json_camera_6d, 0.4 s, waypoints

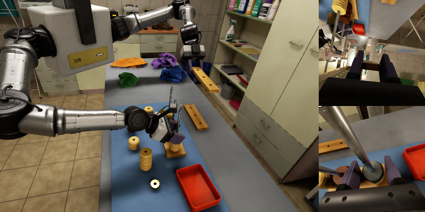R 65 100 635, 83 35 44, 17 58 -79, 52. L 153 -154 738, 10 97 -20, 98 -6 18, 35. Camera 553, 5 -81 -58
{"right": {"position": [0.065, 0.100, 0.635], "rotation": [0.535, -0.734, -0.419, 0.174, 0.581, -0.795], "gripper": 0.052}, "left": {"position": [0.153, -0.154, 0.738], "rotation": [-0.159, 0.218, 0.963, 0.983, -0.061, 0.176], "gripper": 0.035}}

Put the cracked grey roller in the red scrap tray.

{"right": {"position": [0.065, 0.100, 0.635], "rotation": [0.535, -0.733, -0.419, 0.175, 0.581, -0.795], "gripper": 0.031}, "left": {"position": [0.153, -0.154, 0.738], "rotation": [-0.160, 0.219, 0.963, 0.982, -0.060, 0.177], "gripper": 0.000}}
